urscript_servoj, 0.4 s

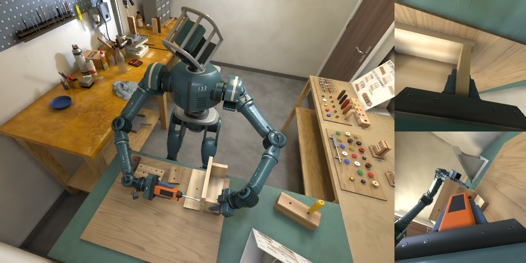R joints 57 22 -79 56 -13 56 -62, 541 24 107, 1 100 -1, 65 -1 -76, 42. L joints 68 49 -78 71 -64 69 103, 541 231 77, 3 -62 -78, 100 3 1, 18. Torso joints 389. Base. Camera 910 202 978, -66 -13 -74, -24 97 5
servoj([0.9957, 0.3922, -1.3727, 0.9859, -0.2234, 0.9844, -1.0855]) # right
rq_move(158) # right
servoj([1.1914, 0.8560, -1.3560, 1.2367, -1.1196, 1.1993, 1.7964]) # left
rq_move(214) # left
set_torso([0.389])
set_base([0.000, 0.000, 0.0000])

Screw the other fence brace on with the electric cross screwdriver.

servoj([1.0040, 0.3472, -1.3846, 0.9808, -0.2269, 0.9503, -1.0620]) # right
rq_move(181) # right
servoj([1.1749, 0.8251, -1.3690, 1.2288, -1.1278, 1.1868, 1.7770]) # left
rq_move(252) # left
set_base([0.000, 0.000, -0.0001])
